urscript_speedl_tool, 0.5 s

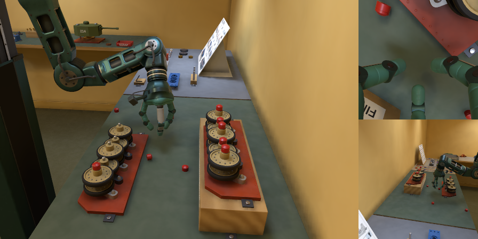R -57 435 788, 0 100 1, -20 -1 98, 36, tips 0 -26 152, 23 13 152, -23 13 152. Base. Camera 500, 1 46 89, 100 -2 0

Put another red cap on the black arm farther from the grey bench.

speedl(in_tool([0.069, -0.135, 0.014, 0.01, 0.01, 0.86]), a=5)
rq_move(197)
set_thumb([0.000, 0.002, 0.000])
set_index([0.000, 0.000, 0.000])
set_middle([0.002, 0.000, 0.000])
set_base([0.000, 0.000, 0.000])
